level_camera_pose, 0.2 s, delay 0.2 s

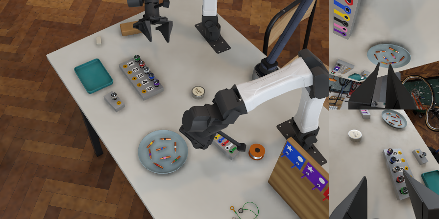R -43 1037 1078, 4 60 -80, -83 -42 -36, 75. L 82 1053 619, -44 86 25, -46 3 -89, 19. Camera 1162, -2 81 58, 100 2 0
R489759519504560420417458464075 L521763405456586525454503411019

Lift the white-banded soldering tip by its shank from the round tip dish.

R493761507518569430464438430075 L510769411480590539412501452020
